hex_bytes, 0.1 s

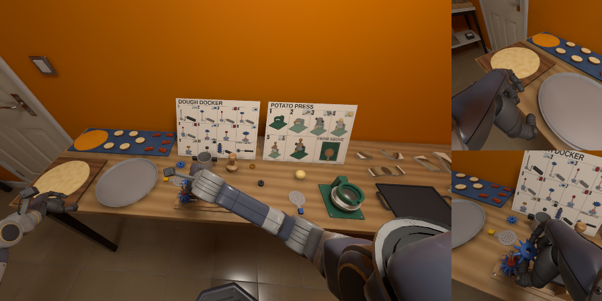R -141 549 361, -45 89 5, 7 -2 100, 23, tips 17 21 106, 17 73 108, 6 45 62, -10 42 56, -22 42 51. L -559 575 304, 31 79 53, 86 0 -51, 30, tips 16 -16 107, 16 -77 108, 6 -43 74, -10 -40 66, -21 -39 59. Base. Head -12 46. Camera 694, 0 72 70, 100 0 0

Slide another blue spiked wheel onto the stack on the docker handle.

8407FD81D7DD7AB7ECEA6800800800800800800800800800800800800800800800800800800800800800B01800800800800800800800800800800800800800800800800800800800800
